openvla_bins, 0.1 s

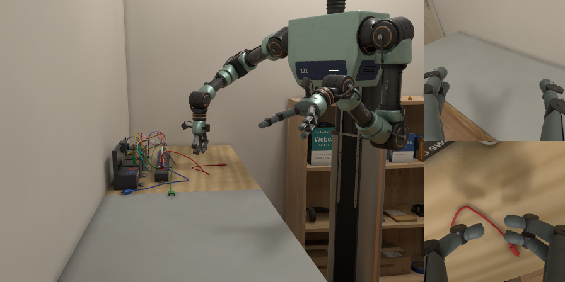R -55 55 1839, -2 98 20, 31 -18 93, 25, tips 0 -22 130, 12 20 130, -12 20 130. L 186 -36 1110, -74 51 -44, -57 -14 81, 126, tips 0 75 145, 12 -74 147, -12 -74 147. Base. Camera 1228, -1 -99 -17

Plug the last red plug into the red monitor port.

129 126 126 135 108 131 50 128 128 128 128 128 128 128 128 128 128 128 128 128 128 128 255 128 128 128 128 128 128 128 128 128 128 128 128
